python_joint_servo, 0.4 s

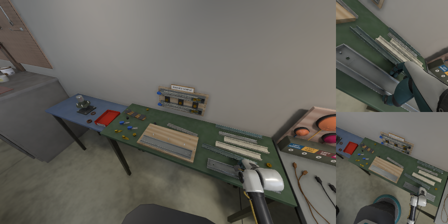R joints -5 20 108 11 -67 17, 426 -338 17, 0 0 -100, 99 -16 0, 61, tips 15 9 125, 24 85 125, 6 85 125, -10 40 66, -21 39 59. Torso joints 445. Base. Camera 74 13 698, 75 16 -64, 20 -98 0
arm.servo_j([-0.081, 0.355, 1.888, 0.185, -1.163, 0.294])
arm.gripper.move(0.061)
arm.move_thumb(0.015, 0.009, 0.125)
arm.move_index(0.024, 0.085, 0.125)
arm.move_middle(0.006, 0.085, 0.125)
arm.move_ring(-0.010, 0.040, 0.066)
arm.move_little(-0.021, 0.039, 0.059)
torso.move(0.445)
base.move(0.000, 0.000, 0.000)

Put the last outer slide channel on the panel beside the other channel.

arm.servo_j([-0.082, 0.357, 1.883, 0.186, -1.157, 0.294])
arm.gripper.move(0.048)
arm.move_thumb(0.015, 0.015, 0.125)
arm.move_index(0.024, 0.076, 0.125)
arm.move_middle(0.006, 0.081, 0.125)
